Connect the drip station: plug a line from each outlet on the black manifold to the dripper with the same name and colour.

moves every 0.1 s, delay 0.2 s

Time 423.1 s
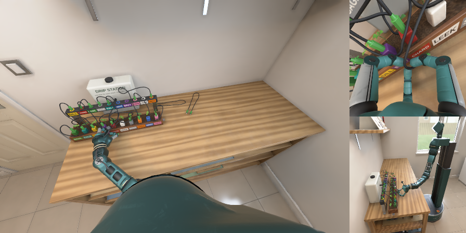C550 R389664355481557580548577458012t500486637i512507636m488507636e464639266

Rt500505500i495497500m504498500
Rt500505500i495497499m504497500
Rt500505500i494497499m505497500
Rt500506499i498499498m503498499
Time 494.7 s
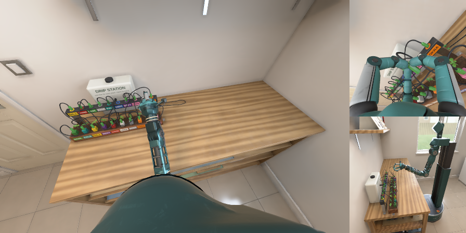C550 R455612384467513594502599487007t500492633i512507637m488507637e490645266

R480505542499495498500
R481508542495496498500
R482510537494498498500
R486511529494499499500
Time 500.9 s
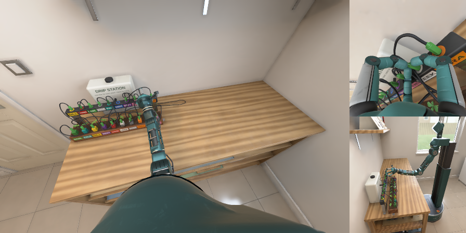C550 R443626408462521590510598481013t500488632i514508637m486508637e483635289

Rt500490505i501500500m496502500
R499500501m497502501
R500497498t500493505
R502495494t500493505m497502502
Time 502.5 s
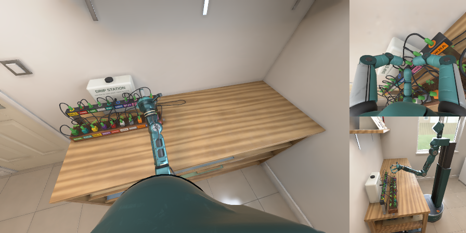C550 R450616391462521590510598481025t500480637i518510636m482510636e488642275

R504498492501501500500
R511494475503501501500
R524491466504504502500
R542491471503510503500
R555494484501515504500
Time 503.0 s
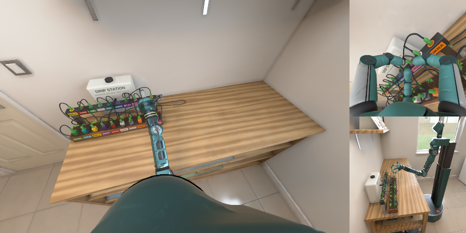C551 R452615386463519591509598483025t500480637i518510636m482510636e489644270

R560499499499518504500
R553505511497517503500
R537510517495513502500
R525511518494509502500
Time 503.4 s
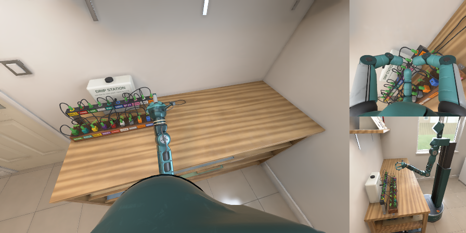C550 R473613379480516597501599484025t500480637i518510636m482510636e493646260

R521511518494508502500e500497515
R520515522492508501500
R519527535487509501500
R518531546483509501500
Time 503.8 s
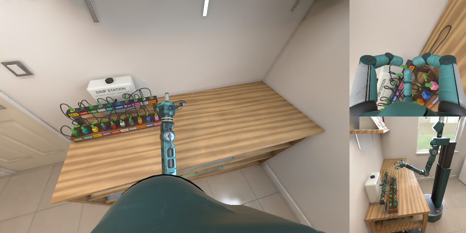C550 R487618386494523597495597477024t500480637i518510636m482510636e494645264

R515535550481508501500
R511536551479507500500
R509534552477505499500
R506530549477503499500
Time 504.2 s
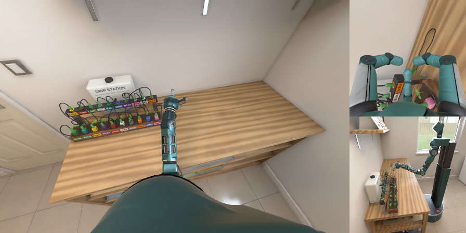C550 R495631403505544590489590457024t500480637i518510636m482510636e493640281

R503522539481502499500
R501515528485501500500
R500508519489500500500
R500504511493500500500
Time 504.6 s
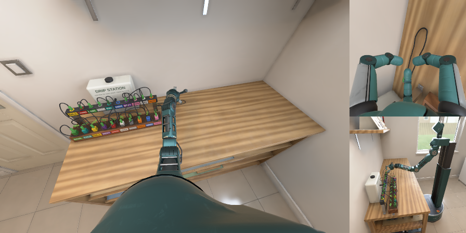C551 R498644422511569571487572432024t500480637i518510636m482510636e492625304

R500502505
hold
hold
hold
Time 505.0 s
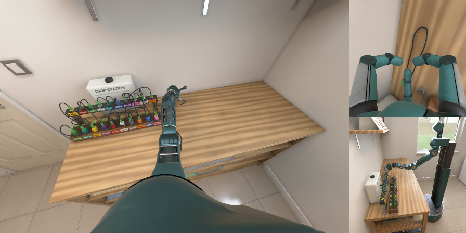C550 R498647428511577563487564424024t500480637i518510636m482510636e492616312

Rt500502501i499500502m500500501
Rt500513505i498499509m502499509
Rt500530508i498499518m502499518
Rt500544501i499500521m501499521
Rt500543491i497499515m503498515
Rt500526490
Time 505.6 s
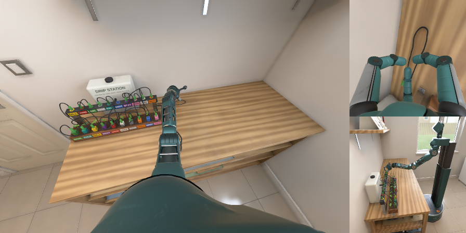C550 R498647428511577563487564424016t500493643i518510646m482510647e492616312

Rm504498501
Rt500502499m503498499
Rt500494505i496498494m509495492
Rt500483511i496497479m504498480
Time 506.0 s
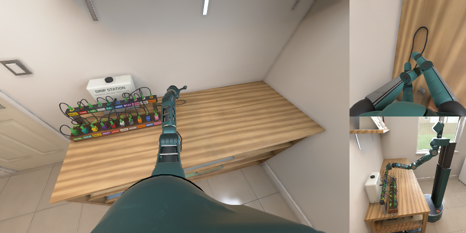C550 R498647428511577563487564424031t500533636i516509662m484509662e492616312

Rt500473515i499500461m498501461
Rt500475511i507504460m493504461
Rt500480509i508505471m492504474
Rt500482510i502501486m499501482
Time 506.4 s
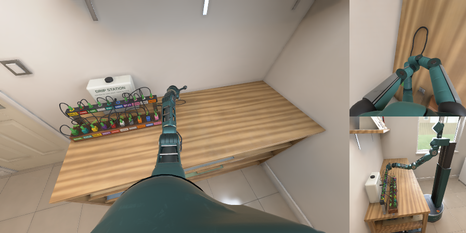C550 R498647428511577563487564424012t500523643i509505642m492505642e492616312

Rt500492503i502501494m497502495
Rm498501497
R500501500
R500507500e500507500
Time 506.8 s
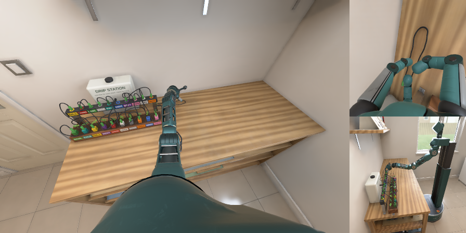C550 R498647428511577563487564424011t500504652i516509615m484509614e492616312

R500515500e500516500
R500523500e500522500
R500526500e500522500
R500525500e500521500
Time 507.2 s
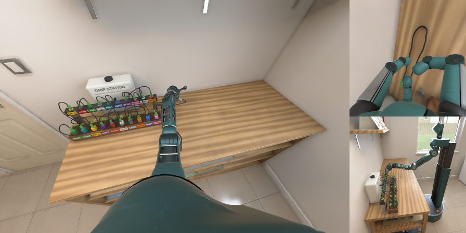C550 R498647428511577563487564424010t500501653i517510612m483510612e492616313

R500521500e500521500
R500515500e500521500
R500508500e500514500
hold
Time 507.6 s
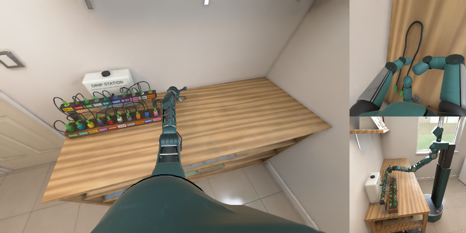C550 R498649428511577563487564424010t500501653i517510612m483510612e492616312

R500499500
hold
hold
R500508506
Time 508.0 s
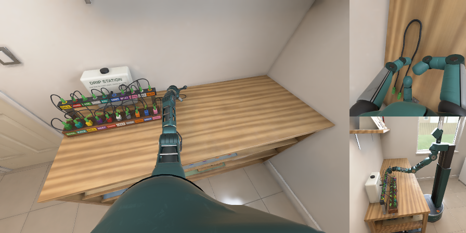C550 R498647428511577563487564424010t500501653i517510612m483510612e492616312

R501515511500499499500
R500516509
R500514503
R499511500
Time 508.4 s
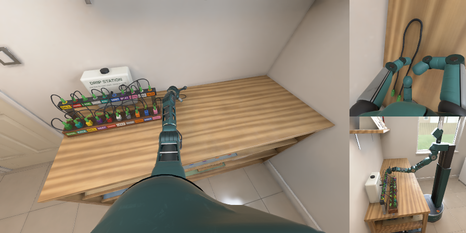C550 R498650430511577563488564424010t500501653i517510612m483510612e492613315

R500508499
hold
R500501500
hold
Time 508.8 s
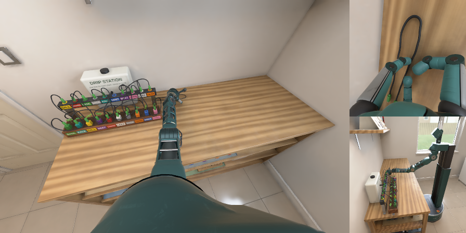C550 R498655431511577563488564424010t500500653i517510612m483510612e492611316

Rt500499500
R500501500
hold
R501501500
R506502496500501500500
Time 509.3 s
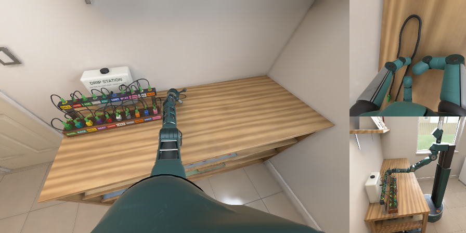C550 R498655431511577563488564424010t500500652i517510612m483510612e492611316

R513502492500503500500
R522501485500505500500
R529501480500507500500
R531501475500508500500
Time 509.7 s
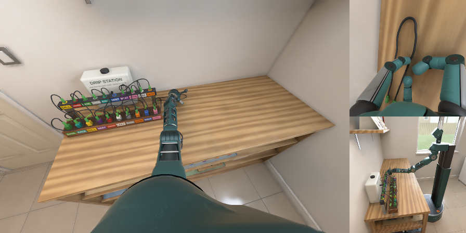C550 R502655429512576563486564425010t500499653i517510612m483510612e493614315

R531501472499509500500t500502499
R529500469498510501500
R528500467498510501500
R525500465497510501500
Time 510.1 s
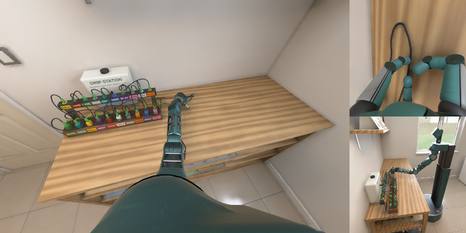C550 R514655418519577561477564427010t500499653i517510612m483510612e496624306

R522500464496509501500
R518501463496509501500t500502499
R515501462496509501500
R511500460496509502500
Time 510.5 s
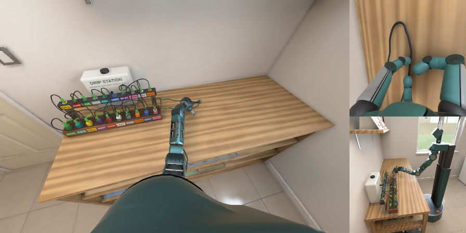C550 R524655403526580555466560428010t500500653i517510612m483510612e498632296

R508500459496509502500
R505500459496509502500
R503500459496509502500
R500501459497508501500
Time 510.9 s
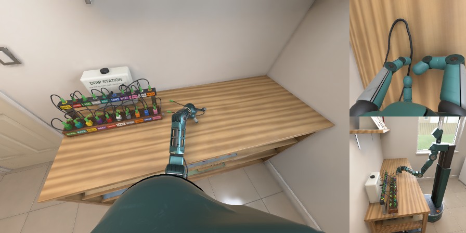C550 R529655386530583547455556430010t500500652i517510612m483510612e498638285

R496501460498507500500
R489501461499506500500
R483501462
R477501466500500500500
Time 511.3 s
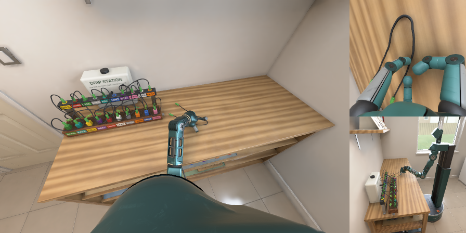C550 R528655368533585541447553434010t500500652i517510612m483510612e496643275

R472501470500496500500
R468501474499493500500t500502500
R465501477499492500500
R463501480499491500500
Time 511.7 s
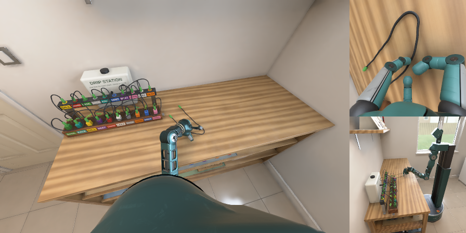C550 R518655354533585542448553433010t500500652i517510612m483510612e494646261

R461501482499490501500
R460502484500489501500
R459502485500488500500
R459502487500487500500t500502498
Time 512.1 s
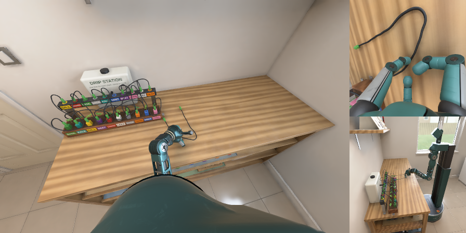C550 R502655345527585545457553427010t500500653i517510612m483510612e494647252

R458502488499487501500
R457502490499487501500
R457501491500486501500
R457501492500486501500
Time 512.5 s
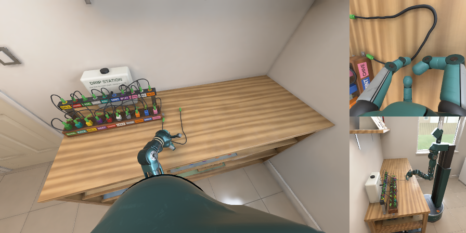C550 R486655339519585549470553420010t500500652i517510612m483510612e495647246

R457501492500486501500
R457501492499486500500
R460501492499487500500
R467501494500490501500
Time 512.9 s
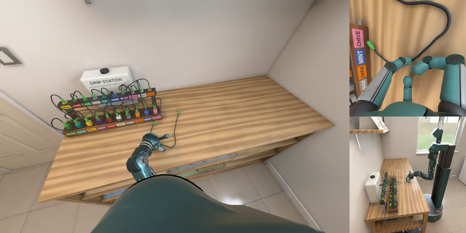C550 R468655335509585552486553416010t500501652i517510612m483510612e496647245

R476501496500492501500
R487497498
R495491499
R499481500t500500501
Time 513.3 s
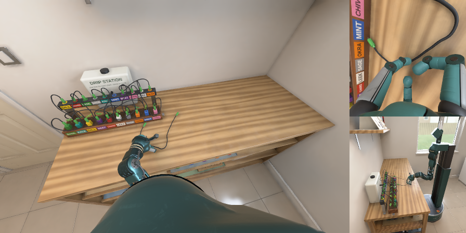C550 R455655333502585552498552415010t500501652i517510612m483510612e494647247

R500473501t500499501
R500466501
R500464500t500499500
R500476500
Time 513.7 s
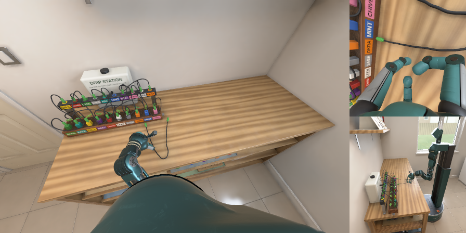C550 R455646333502585552498552415010t500501652i517510612m483510612e491647250

hold
hold
hold
R499503515501502500500
